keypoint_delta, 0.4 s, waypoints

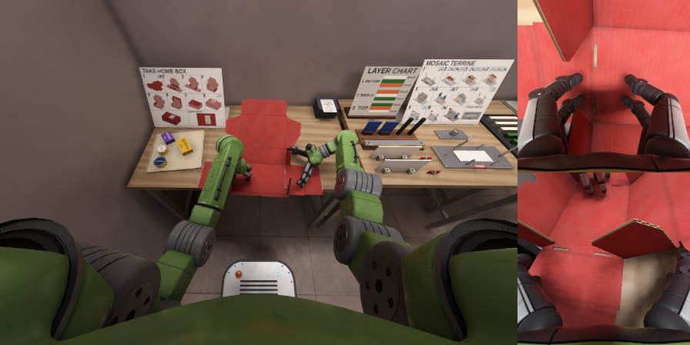R 159 689 470, -80 59 -12, -13 3 99, 126, tips 18 -101 127, 18 101 130, -18 100 130, -18 -102 129. L -97 693 428, 1 99 17, 100 0 -4, 60, tips 18 38 147, 18 -38 147, -18 -38 147, -18 37 146. Base. Head 0 57. Camera 715, 0 84 54, 100 0 0

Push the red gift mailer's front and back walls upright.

R477504465494501507503497508t500500500i500502499m500502498r500500499 L500515498505499500496499500t500500500i500500500m500494502r500512502 B500500500
